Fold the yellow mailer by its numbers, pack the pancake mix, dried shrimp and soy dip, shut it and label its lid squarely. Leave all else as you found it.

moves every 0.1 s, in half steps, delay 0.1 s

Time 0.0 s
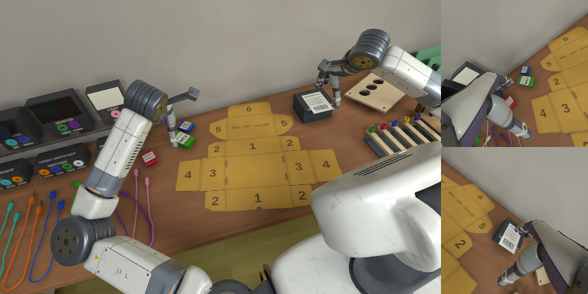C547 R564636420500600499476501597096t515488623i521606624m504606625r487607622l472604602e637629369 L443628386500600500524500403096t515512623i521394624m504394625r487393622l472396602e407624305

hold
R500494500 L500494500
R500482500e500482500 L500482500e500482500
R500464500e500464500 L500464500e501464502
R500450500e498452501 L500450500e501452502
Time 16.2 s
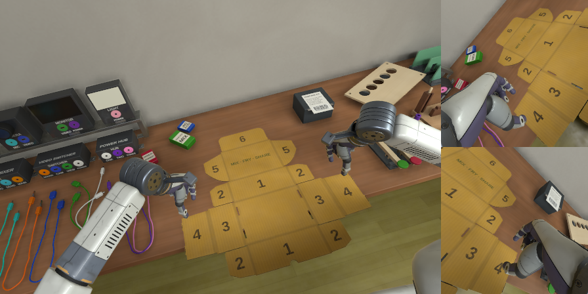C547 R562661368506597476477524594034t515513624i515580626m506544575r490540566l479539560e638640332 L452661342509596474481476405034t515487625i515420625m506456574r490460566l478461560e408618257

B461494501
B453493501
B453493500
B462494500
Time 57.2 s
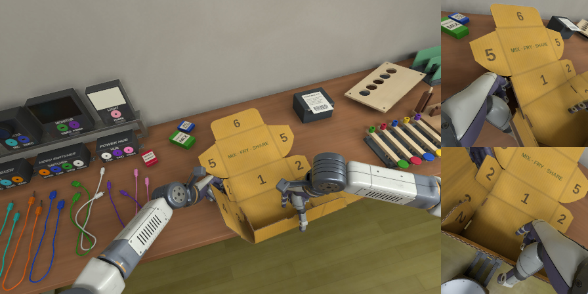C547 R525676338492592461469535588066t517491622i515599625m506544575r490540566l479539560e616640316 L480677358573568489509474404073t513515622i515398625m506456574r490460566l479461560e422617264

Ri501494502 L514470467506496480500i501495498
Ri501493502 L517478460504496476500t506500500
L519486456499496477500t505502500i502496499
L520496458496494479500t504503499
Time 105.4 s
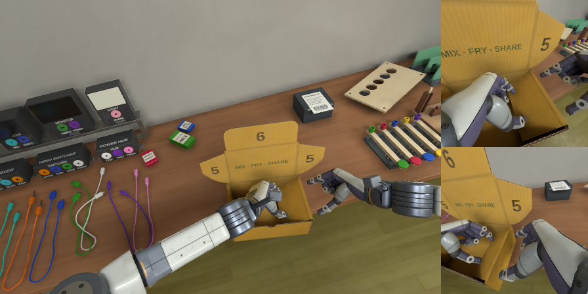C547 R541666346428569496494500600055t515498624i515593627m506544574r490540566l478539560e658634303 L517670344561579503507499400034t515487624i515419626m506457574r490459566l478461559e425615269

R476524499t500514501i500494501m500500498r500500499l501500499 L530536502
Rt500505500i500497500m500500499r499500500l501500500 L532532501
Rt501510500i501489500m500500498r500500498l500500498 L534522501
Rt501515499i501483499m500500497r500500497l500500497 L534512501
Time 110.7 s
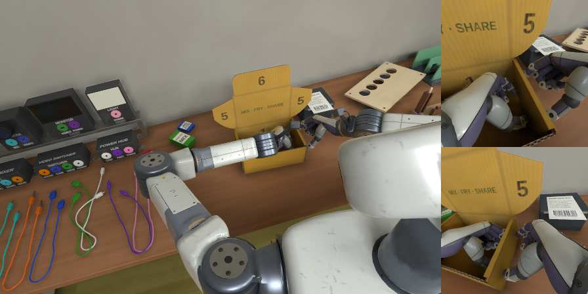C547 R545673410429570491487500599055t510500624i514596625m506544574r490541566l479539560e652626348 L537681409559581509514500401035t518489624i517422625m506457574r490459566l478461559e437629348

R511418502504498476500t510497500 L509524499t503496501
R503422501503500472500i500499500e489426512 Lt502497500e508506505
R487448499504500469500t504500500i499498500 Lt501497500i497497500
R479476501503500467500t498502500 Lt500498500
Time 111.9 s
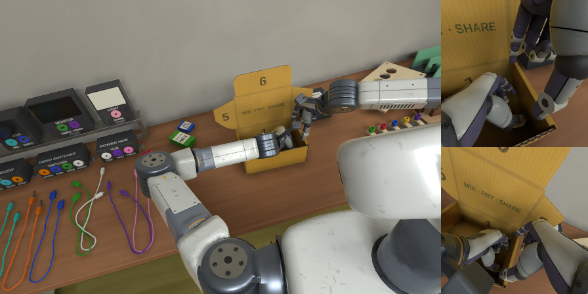C547 R540657408474597495486501599056t516499624i515595625m506544574r490541566l479539560e635601359 L538681409559580509514501401033t517486624i515420626m506457574r490459566l478461559e438629348

R501502504500500500500
R504504507500498500500 Lt496501500
R516508513500494500500e514498493
R519514514 Li497497499
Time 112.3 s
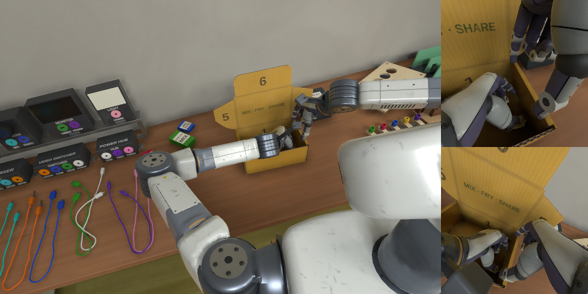C547 R541657408474597495485501599056t516499624i515595625m506544574r490541566l479539560e635601359 L538681409559580509514501401033t516486624i515420626m506457574r490459566l478461559e438629348

R508522509 Lt496501500
R498528504
R495526503 Lt495502500i497497500
R498526504 Lt495502501
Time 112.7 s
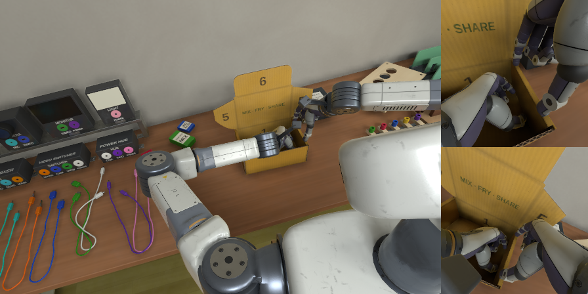C547 R543660409474596495483500599056t516498624i515594625m506544574r490541566l479539560e637603358 L538681409559580508514500401033t516486624i515419625m506457574r490459566l478461559e438629348

R498532504497498499500t499501501 Lt495503501
R498536501 Li498499501
R498536501t499502501i500501500 Lt495505500
hold
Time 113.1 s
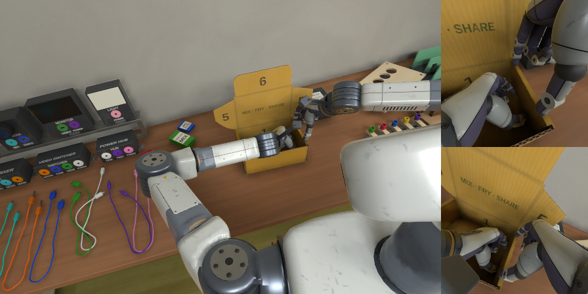C547 R543660410474596495482501598056t516498624i515594625m506544574r490541566l479539560e637603358 L538680409559580508514500401032t515485625i514419625m506457574r490459566l478461559e438629348

Rt498502500 Lt495505500
Li499499500
L497524502t495509500i499496500
R498540501i500502501 L492516503t495510499
R498542501t498503501 L485504503i499496500
R498544501 L469488501t495508499
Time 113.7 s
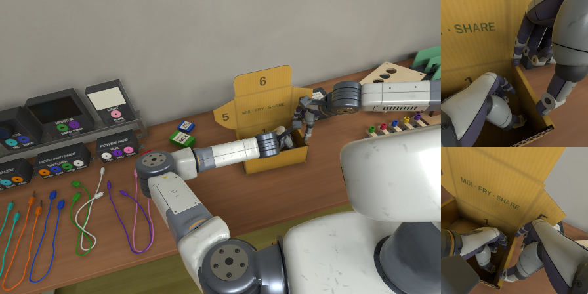C547 R542660410474596495482500598056t516498624i515594626m506544574r490541566l479539560e637603358 L538680409559580508514500401036t515488625i515418626m506457574r490459566l478461559e438628348

L452472500
Rt499508501i501498500m500500499r500500499l500500499 L436456497498500501500t502495500i501503500e449454466
Rt500515501i501491501m500500497r500500497l500500497 L425448494498500504500t504485500i502511499m500500498r500500498l501500498
Rt500522500i501483500 L421440492499498510500t504495501i502503500m500499500r500500501l501500500
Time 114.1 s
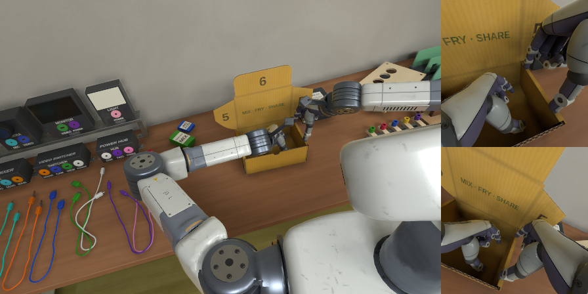C547 R542660410474596495482500598056t516497625i515593626m506544574r490541566l479539560e637603358 L530675407558581507515498401043t511494624i514416626m506457574r490459566l478461559e431624344

Rt500523500m500500497r500500497l501500497 L422436491497498514500i500497500m500500501
Rt500522501i501484501m500500497r500500497 L429432489497496517500t501504500
Rt500519501i501487501m500500497l501501498 L434436491498496518500
Rt500513501i501491501m500500497r500500497l500500498 L456460495
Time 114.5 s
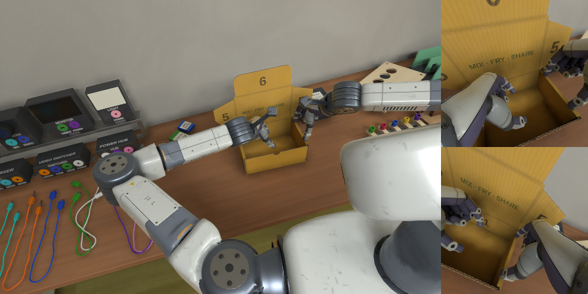C547 R543660410474596495482500598053t516499625i515591626m506544570r490540562l479540556e637603358 L514662404551586508517499401037t515489625i515418625m506456574r490459566l479461559e422613335

Rt499509500i500494500m500500497l500500498
Rt499505500i500496500m500500497r500501497l500500498 L497502507
Rt499503500i500498500m500500497l500501498
Rt499502500m500501499r500502499l500501500
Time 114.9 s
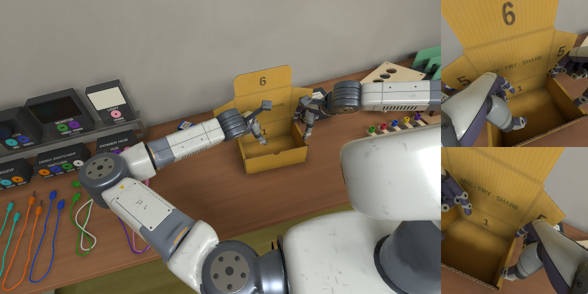C547 R543660410474596495482500598051t516502624i515591626m506544566r490541558l478540553e637603358 L509656403546588508517500402037t515489624i515417625m506456575r490459566l479461559e419610332

Rt499501501i500499500m500500502r500501502l500500501
Rt499500501i500501500m500500504r500500503l501499502
Rm500500504r500499503l501499503 L498508511
Rt499499500i500502500m500500503r500499503
Rm500500503r500499503l500500502
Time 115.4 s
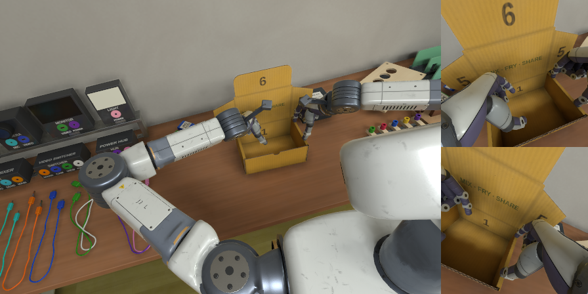C547 R542660410474596495482501598051t516502625i515591626m506544568r490541561l479540555e637603358 L509656403546588508517500402037t515489624i515417625m506456575r490459566l479461559e419610332

Rl500500502
Rm500500502r500500502
hold
R499534498l500500501 L485504503499502503500t500506500i500494500
R506500498t499497500i500503500m500500501r500500501 L448500493500510507500e469486456
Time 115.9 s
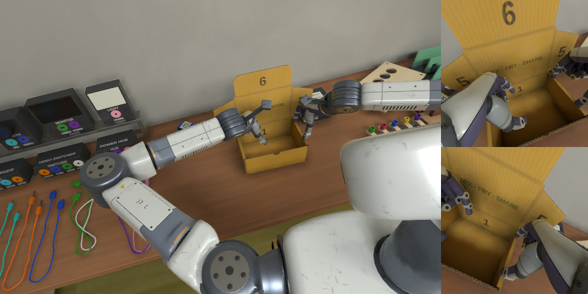C547 R542660410474596495482501598051t515502625i515591626m506544572r490541564l479540558e637603358 L509656403546588508517500402037t515489624i515417625m506456575r490459566l479461559e419610332

R519468500498502501500t499495500i500505500m500500502l500500501e520480487 L411496484501518509500
R545452504499502506500r500500502l500500501e542474473 L391492476502522511500
R574454504501500509500t500498500 L390490471503524512500
R597474506499500510500 L392492470503524512500
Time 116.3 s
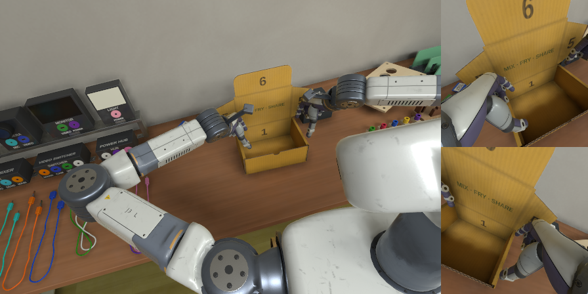C547 R546655410473596494483502599058t515497625i515596626m506544574r490541565l478540559e641600356 L494656401542591504507501400046t515495624i515411625m506456575r490459566l479461559e411608320

R608486511499500510500 L394494476502524513500
R610494512499500513500 L393496479502524513500
R599498509499500510500e568516439 L393496479502524513500
R563500504500500507500e538508463 L395494478503524512500
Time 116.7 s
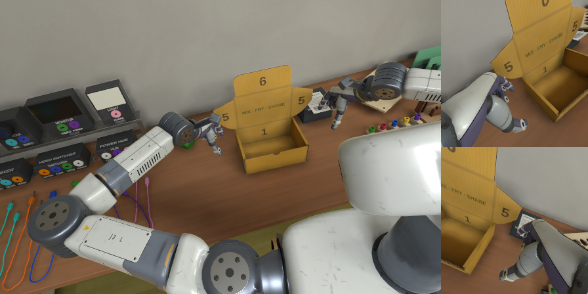C547 R566651412466594494483500599059t515497625i515597626m506544574r490541566l478540559e657603344 L472654395535594500491503400046t515495624i515411625m506456575r490459566l479461559e405610303

Re511500488 L396496484503524512500
L404502503502524513500
L420510531502522513500
L442514564503522512500
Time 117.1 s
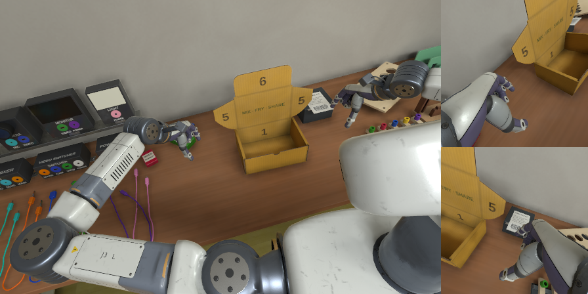C547 R574650412463593494483500599059t515497625i515597626m506544574r490541566l478540559e662604339 L449654393525597496473503404046t515495624i515411625m506456575r490459566l479461559e403610295

L456522586503522512500
L461524595503522512500
R500500500 L460526596502522513500e536496596
L459528598503520512500e545496602
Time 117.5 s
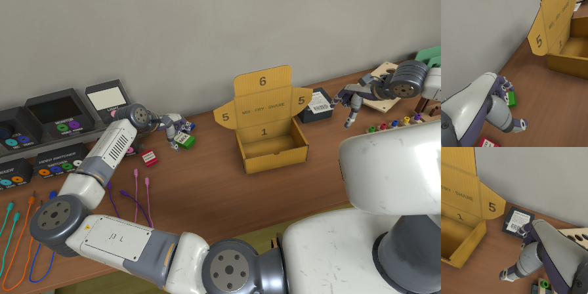C547 R574651412463593494483500599059t515497625i515597626m506544574r490541566l478540559e662603339 L440657407518598495460502408046t515495624i515411625m506456575r490459566l479461559e406610308

L464530598503520512500e555508605
L470542586503516512500e556520597
L477548567504512509500e552524576
L485534536502506506500
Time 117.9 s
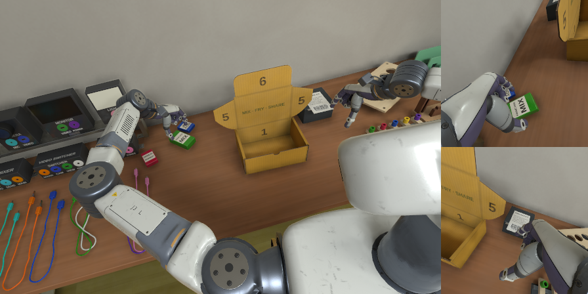C547 R574650412463593494483500599059t515497625i515597626m506544574r490541566l478540559e662603339 L433663426510599494448500415046t515495624i515411625m506456575r490459566l479461559e416612329

L493512512
hold
hold
hold
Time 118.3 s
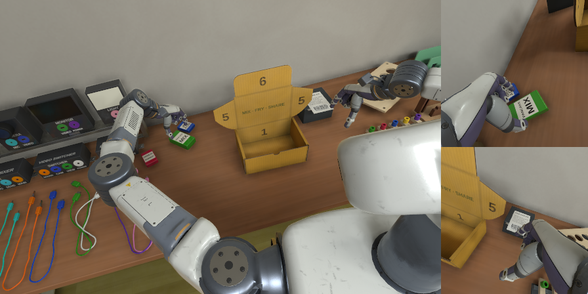C547 R574650412463593494483500599059t515497625i515597626m506544574r490541566l478540559e662603339 L431668431507600494445499416046t515495624i515411625m506456575r490459566l479461559e421613334

hold
hold
R499502498 L499498496
L501496494
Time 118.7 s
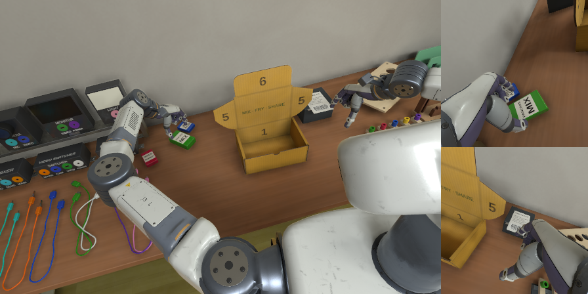C547 R574651412463593494483500599059t515497625i515597626m506544574r490541566l478540559e662604339 L431668431507600495446499416046t515495624i515411625m506456575r490459566l479461559e421613334

hold
hold
hold
L500524500502502499500t500499500i500501500
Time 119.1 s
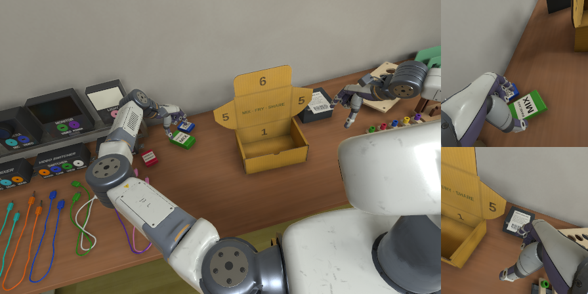C547 R574651412463593494483500599059t515497625i515597626m506544574r490541566l478540559e662604339 L431667430507600495446499416046t515495624i515411625m506456575r490459566l479461559e420613333

L503546501
L503554501
L501544502
L500536500
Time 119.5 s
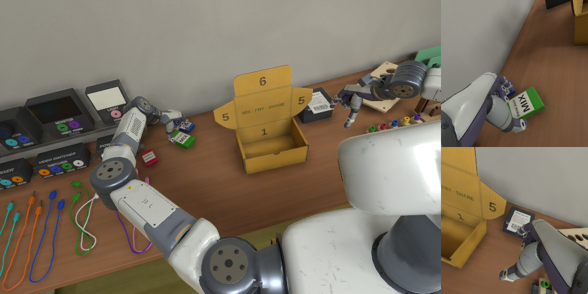C547 R574651412463593494483500599059t515497625i515597626m506544574r490541566l478540559e662604339 L432676430508600495445500417045t515494624i515412625m506456575r490459566l479461559e421618334

L500532500
L500522500
hold
hold
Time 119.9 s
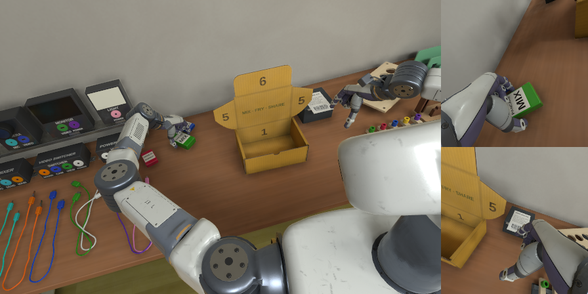C547 R574651412463593494483500599059t515497625i515597626m506544574r490541566l478540559e662604339 L432680430508600495445500416045t515494624i515412625m506456575r490459566l479461559e421620334

hold
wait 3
L500498500
hold
hold
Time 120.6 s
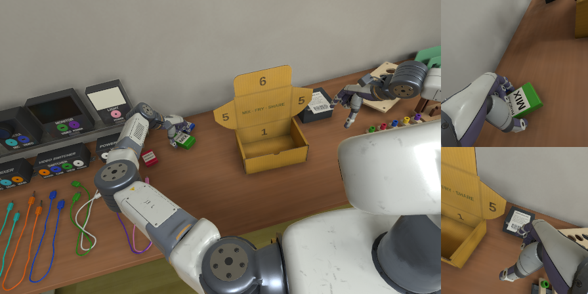C547 R574651412463593494483500599059t515497625i515597626m506544574r490541566l478540559e662604339 L432680430508600495445500417045t515494624i515412625m506456575r490459566l479461559e421620334

hold
Lt500495500i500505500
hold
Lt500495500i500505500
Lt500496500i500505500
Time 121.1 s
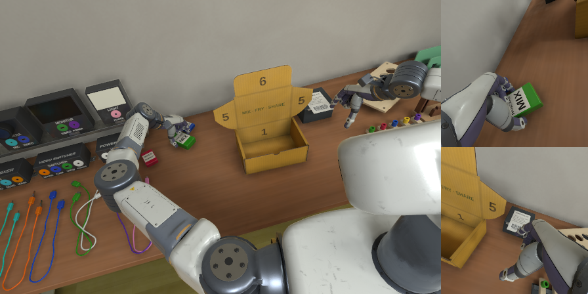C547 R574651412463593494483500599059t515497625i515597626m506544574r490541566l478540559e662604339 L432680430508600495445500417038t515490624i515416625m506456575r490459566l479461559e421620334

Lt500496500i500505500
Li500505500
Lt500501500i500501500
Lt501496500i501505500m500500499r500500499
Lt501490499i501510499m500500497r500500497l500500497
Lt500486498i501513498
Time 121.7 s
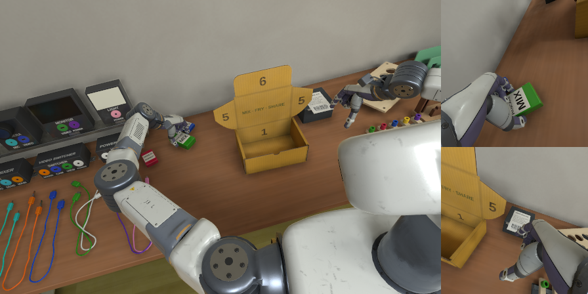C547 R574651412463593494483500599059t515497625i515597626m506544574r490541566l478540559e662604339 L432680430508600495445500416034t515487624i515422626m506456574r490459566l479461559e421620334

Lm500500497r500500497
Lt500486498i501514498m500500497r500500497l500500498
L502496499m500500497l501500498
L502476499m500500497r500500497l501499498
L501450497t501486499m500500497r500500497l500499498
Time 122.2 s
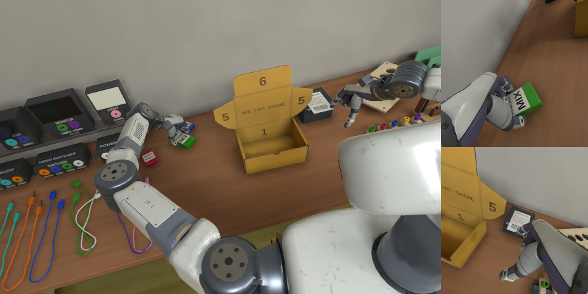C547 R574651412463593494483500599059t515497625i515597626m506544574r490541566l478540559e662604339 L432680430508600495445500417032t515486624i515423625m506456569r490460561l479460555e421619334

L502426492e486458485
L507416481501496502500m500500497r500499497l500500498e476454470
L521426455500486500500
L535446429500476500500
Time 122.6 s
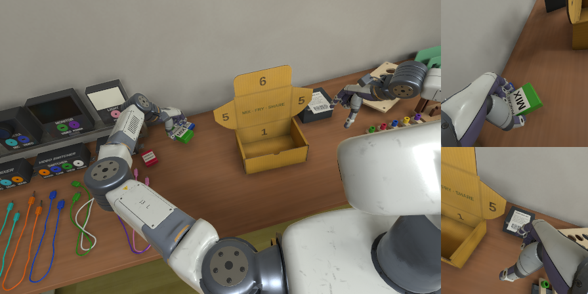C547 R574651412463593494483500599059t515497625i515597626m506544574r490541566l478540559e662604339 L433666428507600496447500415032t515486624i515423625m506456565r491459558l479459553e416611328

L545464411500470500500m500499498r499499499l500499499
L551470407500470500500
L554470407499470498500
L555470409499470498500
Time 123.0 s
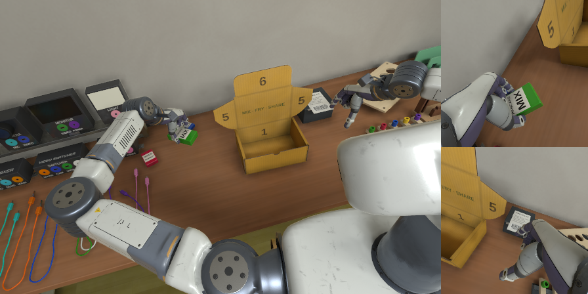C547 R574651412463593494483500599059t515497625i515597626m506544574r490541566l478540559e662604339 L440659413507600497462500407032t515486624i515422625m506455563r490458557l478459551e408608313

L553472410499468498500
L558476417499470498500
L577484450499474498500
L596496490499478498500e512482544
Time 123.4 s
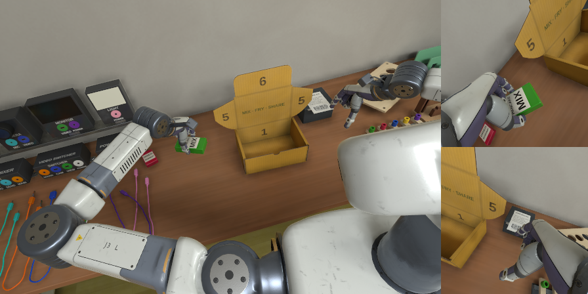C547 R574651412463593494483500599059t515497625i515597626m506544574r490541566l478540559e662604339 L451653395508600499483501402032t515486624i515423625m506455563r490458556l478459551e403609298

L609504517497480499500e525472582
L614504524497482499500e532472593
L611504520499482498500e542474597
L609502520500482500500
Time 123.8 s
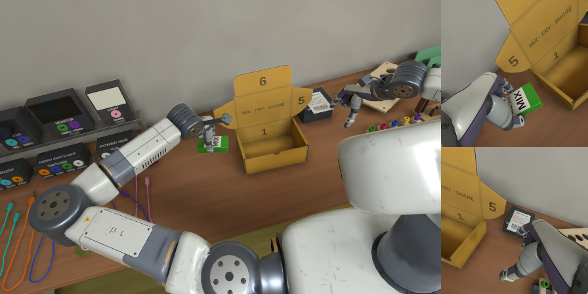C547 R574651412463593494483500599059t515497625i515597626m506544574r490541566l478540559e662604339 L471653395508600500497500400032t515486625i515422625m506455563r490458556l478459551e408605311

L610504521500482500500
L613504527500482500500
L614506528500482500500e583480601
L607504525500484500500e589484592
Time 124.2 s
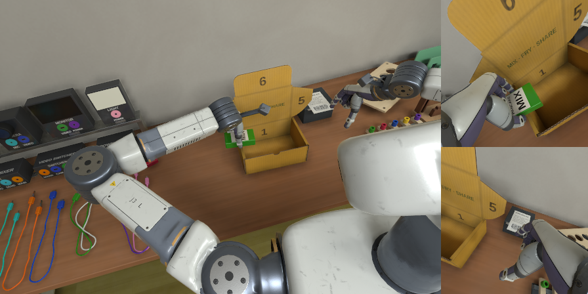C547 R574651412463593494483500599059t515497625i515597626m506544574r490541566l478540559e662604339 L493654400508600501509500400032t515486625i515423625m506455563r490458556l478459551e420601331

L569502514502488499500e561488556
L529500505
hold
hold
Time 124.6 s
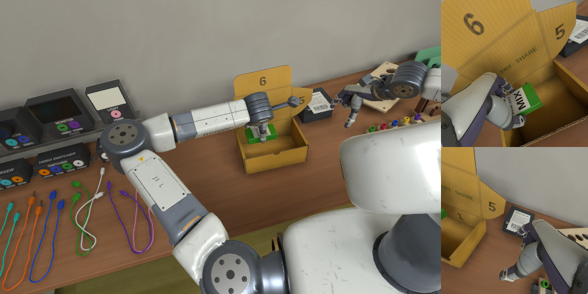C547 R574651412463593494483500599059t515497625i515597626m506544574r490541566l478540559e662604339 L508655403508600502518501402032t515486625i515423625m506455563r490458556l478459551e432598344

hold
L498542504
L496584505498500501500
L493606504497500499500
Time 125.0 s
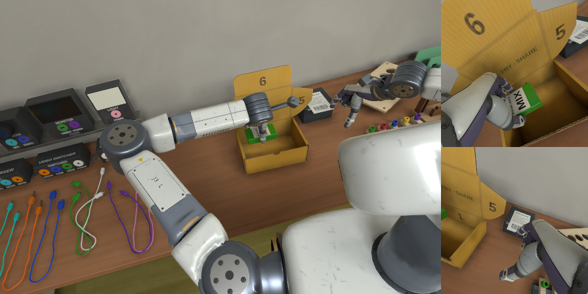C547 R574651412463593494483500599059t515497625i515597626m506544574r490541566l478540559e662604339 L508657404509600503517501402032t515486625i515422625m506455563r490458556l478459551e432599344

L495594503e503544508
L498574501e504532507
L500550500e506522506
L500526500
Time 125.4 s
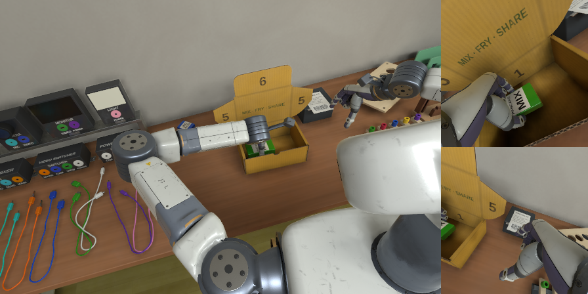C547 R574651412463593494483500599059t515497625i515597626m506544574r490541566l478540559e662604339 L507676404509600501517500402032t515486625i515423625m506455563r490458556l478459551e432608346

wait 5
L500502500t500493499i501507499
Lt500501500i500501500
Lt500502500i500498500
Lt500504500i500496500
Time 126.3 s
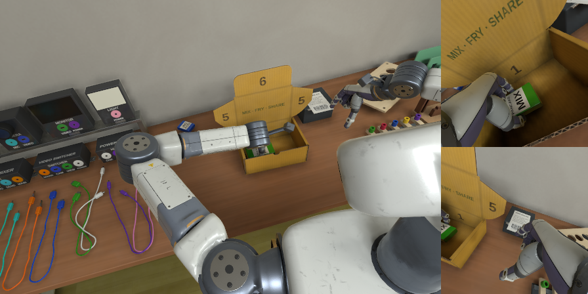C547 R574651412463593494483500599059t515497625i515597626m506544574r490541566l478540559e662604339 L507679404509600501517500402034t515488624i515421625m506455563r490458556l478459551e433610346

Lt500509500i500489500m500501503r500501502l500501501
Lt500513500i500486500m500500506l500501504
Lt500509500m500500506r500501506l500501503
Lt500504500i500496500m500500506r500501504l501501505
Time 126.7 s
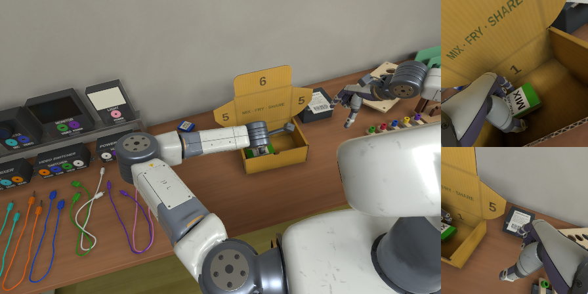C547 R574651412463593494483500599059t515497625i515597626m506544574r490541566l478540559e662604339 L507680404509600501517500402052t515499625i514408625m506456567r490459559l478460554e433610346

Lm500501505l501501504
Lt500499500m500501504r500500502l501501504
Lr500500502l500500502
Lm500500501r500500502
L500476500r500500502
